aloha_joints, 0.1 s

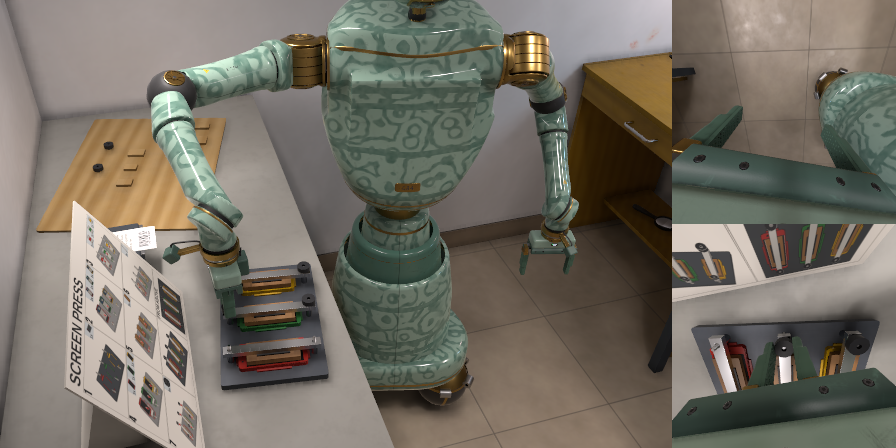R joints 112 55 -120 86 122 -82 124, 541 -379 861, 1 0 -100, -95 -30 -1, 24. L joints -41 27 5 98 43 -55 13, 83 406 527, 1 0 -100, 0 -100 0, 110. Torso joints 265. Base. Camera 1432 -195 1744, -79 2 -61, 2 100 0
[-0.717, 0.474, 0.092, 1.703, 0.752, -0.955, 0.225, 1.00, 1.949, 0.953, -2.101, 1.500, 2.123, -1.424, 2.162, 0.22, 0.265, 0.000, 0.000, 0.000]

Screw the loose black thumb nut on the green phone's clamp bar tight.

[-0.711, 0.473, 0.088, 1.693, 0.751, -0.952, 0.222, 1.00, 1.992, 0.932, -2.186, 1.491, 2.153, -1.368, 2.570, 0.31, 0.267, 0.000, 0.000, 0.000]
